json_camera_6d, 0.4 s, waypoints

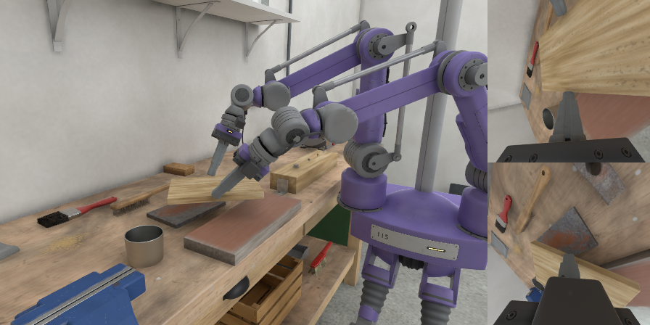R -94 27 971, -37 93 -8, 89 38 25, 0. L -63 74 802, -69 63 36, 73 62 29, 0. Camera 389, 1 -96 -26
{"right": {"position": [-0.094, 0.027, 0.971], "rotation": [-0.261, -0.017, 0.965, 0.892, 0.379, 0.247], "gripper": 0.000}, "left": {"position": [-0.063, 0.074, 0.802], "rotation": [0.038, -0.459, 0.888, 0.726, 0.623, 0.291], "gripper": 0.000}}

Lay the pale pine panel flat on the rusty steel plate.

{"right": {"position": [-0.156, 0.031, 0.980], "rotation": [-0.530, 0.028, 0.848, 0.810, 0.313, 0.496], "gripper": 0.000}, "left": {"position": [-0.081, 0.070, 0.840], "rotation": [-0.236, -0.470, 0.851, 0.660, 0.565, 0.495], "gripper": 0.000}}
